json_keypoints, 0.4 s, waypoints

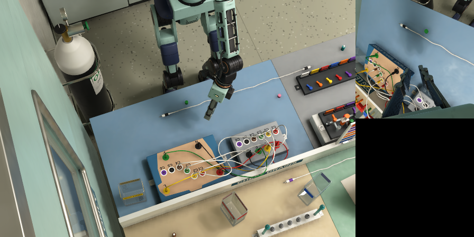R 566 -103 963, 17 -31 -93, -69 64 -34, 28. Base. Camera 1317 -436 2838, -38 10 -92, 31 95 -2
{"arm": {"points": [544.8, -66.0, 1075.2, 582.0, -118.6, 971.2, 549.0, -88.0, 954.9]}, "base": [0.0, 0.0, 0.000]}

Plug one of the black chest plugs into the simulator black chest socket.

{"arm": {"points": [511.9, -115.0, 1058.6, 538.9, -186.5, 963.0, 495.8, -170.0, 950.4]}, "base": [0.2, 0.0, 0.000]}
